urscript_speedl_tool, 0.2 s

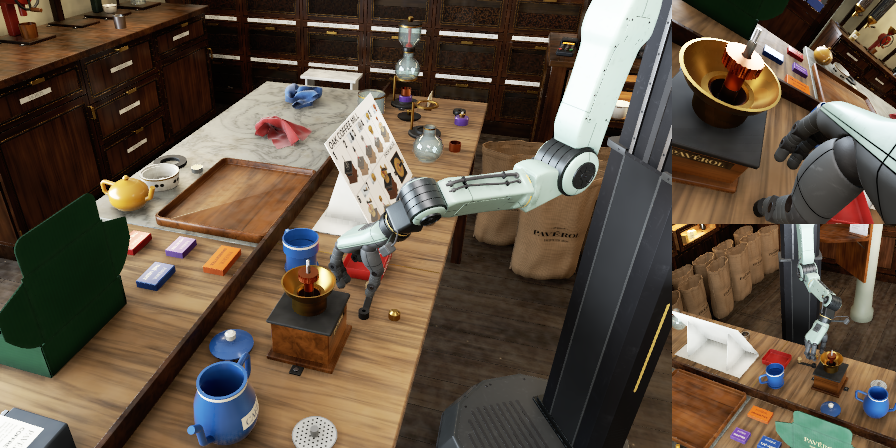R 43 716 943, -1 100 0, -81 -1 59, 46, tips 19 24 149, 31 88 150, 8 90 150, -13 50 74. Base. Camera 817, 0 52 86, 100 0 0

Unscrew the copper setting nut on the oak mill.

speedl(in_tool([0.102, 0.029, -0.160, 0.02, -0.01, 0.72]), a=5)
rq_move(143)
set_thumb([0.000, 0.000, 0.000])
set_index([0.000, 0.000, 0.000])
set_middle([0.000, 0.000, 0.000])
set_ring([0.000, -0.007, 0.017])
set_base([0.000, 0.000, 0.00])
